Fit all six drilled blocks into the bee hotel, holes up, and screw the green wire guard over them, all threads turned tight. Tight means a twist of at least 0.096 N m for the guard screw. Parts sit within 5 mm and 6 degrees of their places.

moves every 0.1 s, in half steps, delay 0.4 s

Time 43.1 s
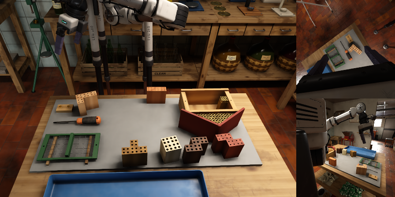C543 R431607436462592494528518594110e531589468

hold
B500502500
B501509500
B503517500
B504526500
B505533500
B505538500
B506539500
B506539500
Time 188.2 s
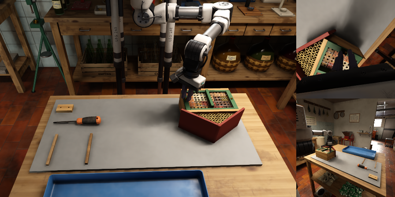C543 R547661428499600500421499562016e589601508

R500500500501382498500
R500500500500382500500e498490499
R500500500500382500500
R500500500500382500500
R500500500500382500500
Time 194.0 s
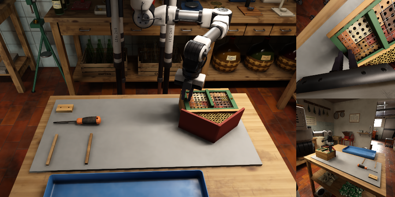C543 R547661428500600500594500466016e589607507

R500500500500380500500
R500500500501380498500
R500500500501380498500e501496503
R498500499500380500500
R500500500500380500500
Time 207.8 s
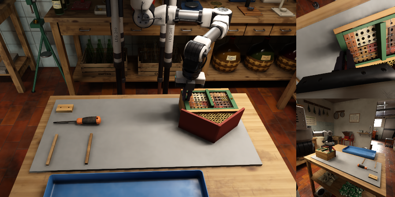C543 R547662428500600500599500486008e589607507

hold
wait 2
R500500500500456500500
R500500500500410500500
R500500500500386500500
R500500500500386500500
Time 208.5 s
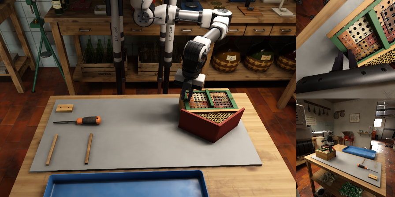C543 R547662428500600500593500464016e589609507

R500500500500386500500
R500500500500386500500
R500500500500386500500e499500497
R500500500501386498500
R500500500501384498500
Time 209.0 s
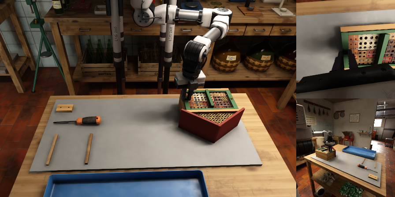C543 R547662428500600500595500532016e589607507

R500500500500384500500
R500500500500386500500
R500500500500386500500
R500500500500386500500
R500500500498392499500
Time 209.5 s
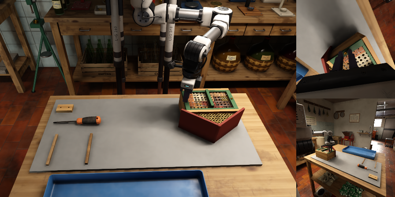C543 R547662428500600500524500597016e589606507

R500500500501430498500
R500500500500472500500
R500500500500496500500
R500500500500500500484
hold
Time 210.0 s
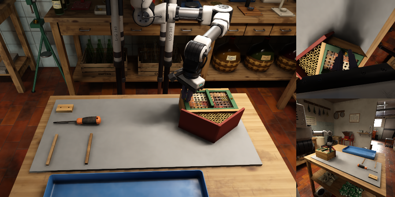C543 R547662428499600500432500573016e589604508

hold
hold
hold
hold
R500500500500508500500
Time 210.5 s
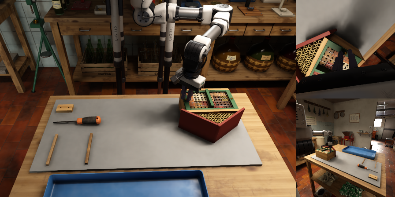C543 R547662428500600500423500564016e589603507

R500500500500544500500e501510503
R500500500500586500500
R500500500500608500500
R500500500499614502500
R500500500499614502500
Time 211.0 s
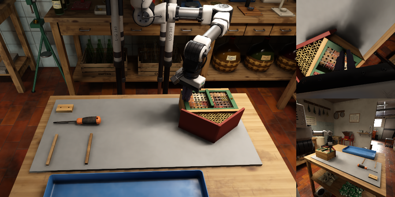C543 R547662428500600500424500566008e589603507

R500500500500614500500
R500500500500614500500
R500500500500616500500e499512496
R500498500500616500500
R500498500500614500500
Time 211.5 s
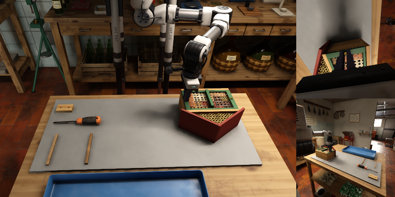C543 R547662428499600500502500600008e589606508

R500498500502614501500
R500498500502614501500e499508496
R500498500500616500500
R500500500499608502510
R500500500500570500508
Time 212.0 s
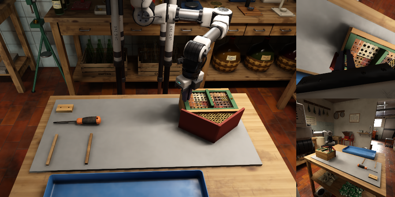C543 R547662428500600500585500553008e589607508

R500500500500530500500
hold
hold
hold
hold
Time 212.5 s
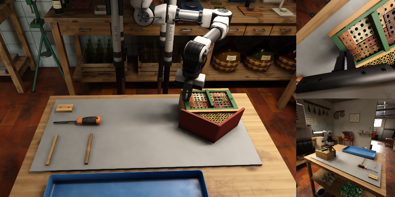C543 R547662428500600500595500467012e589608507

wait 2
R500484500500500500509
R500464500500500500530e499488497
R502438501e498474499
R500424500500500500535e497466497
R501428498
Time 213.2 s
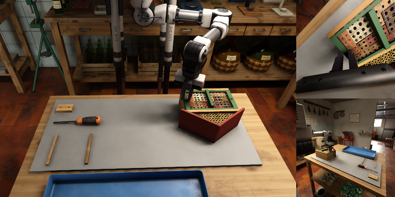C543 R547662428500600500593500464016e589608507

R500450500
R500476500
hold
hold
hold
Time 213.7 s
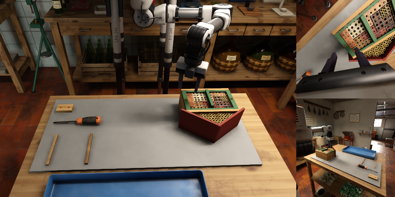C543 R547646428500600500593500464055e589602507

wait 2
R494502498499498502500
R482508492500494506500
R461516484498488512500e497502484
R440526477498480518500e495506475
R418532474499472523500e493508468
R398536470503464530500e490512459
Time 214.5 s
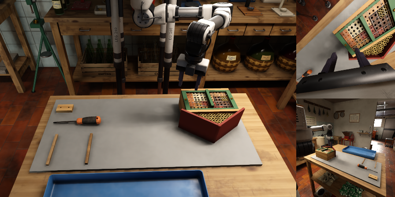C543 R547644428500600500594500465055e588600506

R382538469508458536500e487514454
R367538470513452540500e483518446
R353538474520446544500e483522446
R345534478527440546500e477524440
R344530484536438547500e473522439
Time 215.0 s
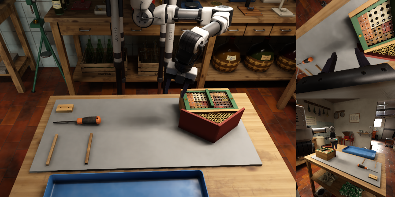C543 R530651422483599498597517484055e587602499

R346526489542436545500e471526440
R351520493549436543500e472524443
R360518498554438540500e469522446
R374516500558440537500e468520450
R389516500559444531500e468520454
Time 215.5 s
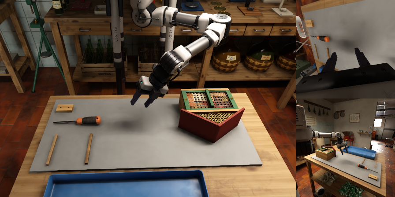C543 R493660416448586500580548535055e582607485

R403516501556450528500e469520459
R418514501552456523500e470518463
R433514500545462518500e476518471
R448510500537470516500e478512476
R464510501528478511500e483508482
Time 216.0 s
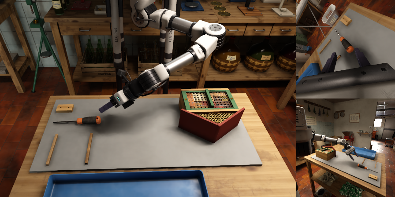C543 R460665414423564501531537588055e573612471

R479506500517488507500
R492504499508494502500
hold
hold
hold
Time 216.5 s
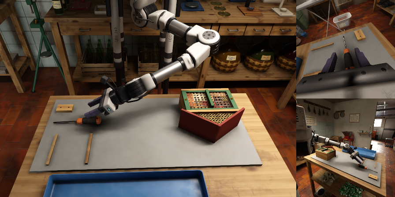C543 R444668414414551497498503600055e567615463

R501518498
R501536498500500500497
R501554496500498500500
R503560497
R503556499
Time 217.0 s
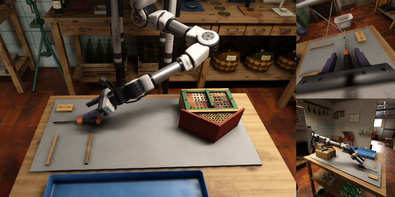C543 R443669414414550496496500600055e567616463

R501542498
R500524500
hold
hold
R500498500500500500460
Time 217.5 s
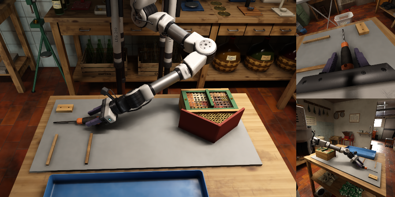C543 R443682413413550496495500600052e566625463

R500500500500500500460
R500500500500500500460
R500500500500500500460
R500500500500500500467
hold
hold
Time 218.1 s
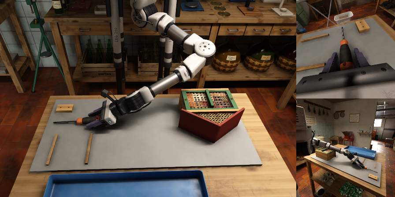C543 R443684413414550496495500600045e565627463

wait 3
R500482500
R500462500
R504434499
R508414501501500498500
R521398500502498494500
R533396502501498492500
R551402504500498485500
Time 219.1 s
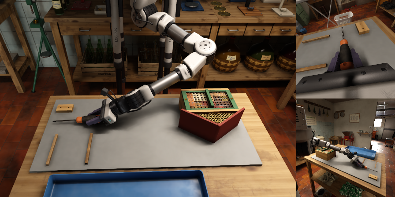C543 R443681413414550495495500600033e566624463

R568414505502496482500e522396545
R586430506503496476500e524396558
R598444508504494474500
R606454508503494471500
R610460510503494470500e516436568
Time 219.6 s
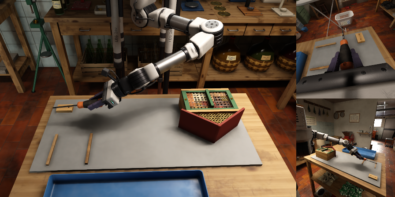C543 R450657414417556495493500600033e570603467

R610462510503494470500e522470564
R612464510505494470500e526500557
R615466509506492468500e525508552
R615466509506492468500e521506546
R615466509506494468500e518506541
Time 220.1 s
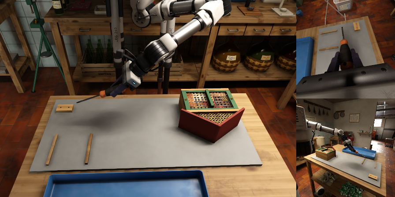C543 R474642417433574492488500599033e575580484

R617468510506494468500e511498537
R618470510506492468500e509498532
R618470512506492468500e507496532
R618472512508494467500e507502523
R620474511508494467500e505500518
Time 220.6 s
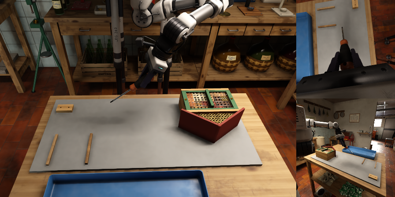C543 R502633420456590493482499598033e581580497

R620476511508492467500
R622478511508492467500
R622480513510494468500
R624482514510494468500e496486513
R624484514510492468500e501502509
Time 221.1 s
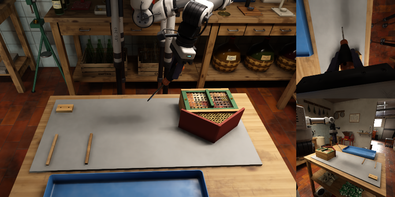C543 R532626423483599497476499597033e583579505

R624488514510492468500e500498506
R624490514510492468500e501498504
R622490513511494466500e499496504
R617494514512494468500e503506499
R607498513512494470500e501504498
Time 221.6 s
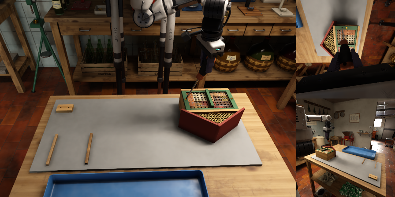C543 R562620427511599504469499595033e582574509

R577512508507496479500
R543522503504498489500
R517520499501500496500
R506510500
hold
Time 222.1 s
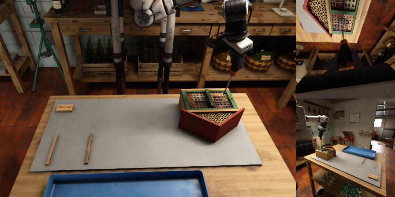C543 R592618430536592515463499593033e582574510

hold
R498508499
R498514499502502501500
R498518499
R500514500500502500500
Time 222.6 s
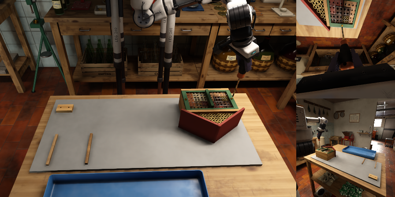C543 R598621431541590517462500593033e582575510

R500510500500512500500
R500504500500524500500
R500504500500532500500
R500504500499532502500
R501502498499534502500
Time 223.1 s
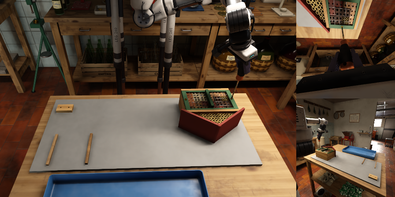C543 R597624431541589517463499593033e583576510

R501502498499534502500
R499502497502534501500
R499502497500532500500
R500502500499532502500
R500502500499532502500
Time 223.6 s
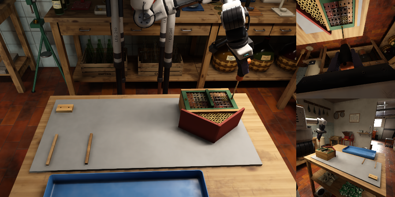C543 R597624431544589506487500599033e584577516

R499502497502522501500
hold
hold
R500502500499504502500
hold
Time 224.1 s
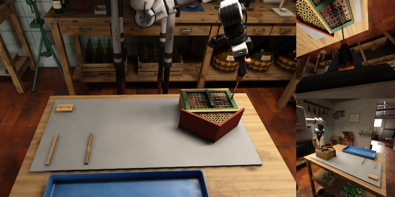C543 R597624431545589494514500599033e585578523

hold
R500500500500498500500
R500494500500492500500
R500482500
R496470501
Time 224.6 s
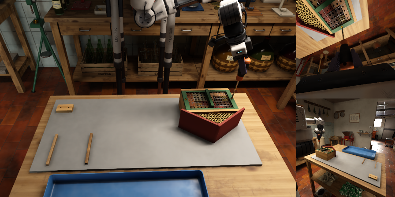C543 R597624430544589493518499598033e585578524

R471466499500504500500
R442470496500510500500
R416482494501516503500e495490488
R403492495501518503500e498494487
R397498495500518500500e496492480
